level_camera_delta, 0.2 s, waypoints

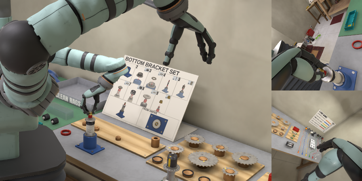R 125 270 942, 0 100 0, 91 0 41, 81, tips 13 -10 103, 18 89 104, 3 90 105. L -142 696 1631, 0 100 0, 95 0 33, 9, tips 12 -29 105, 20 -48 105, 5 -52 105. Base. Camera 858, 2 35 94, 100 -5 0

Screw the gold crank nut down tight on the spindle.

R500500500 L500500500501461500503t500501499i500498500m500498499
